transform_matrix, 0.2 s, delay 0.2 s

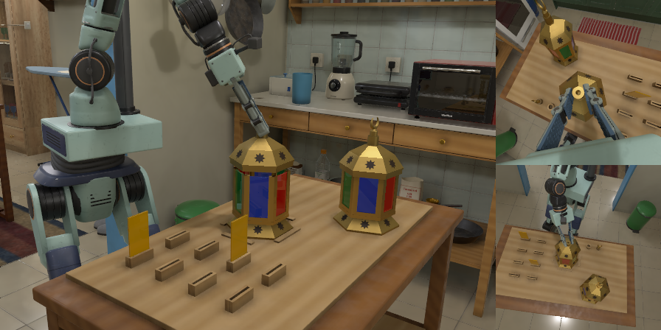R 473 214 264, 32 39 -87, 77 -63 0, 25. Camera 1311 -483 480, -75 60 -28, 62 79 2
matrix: 0.550 0.773 0.316 0.473 0.669 -0.634 0.388 0.214 0.500 -0.003 -0.866 0.264; gripper: 0.025

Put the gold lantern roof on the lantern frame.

matrix: 0.551 0.773 0.315 0.474 0.668 -0.635 0.388 0.214 0.500 -0.003 -0.866 0.259; gripper: 0.000
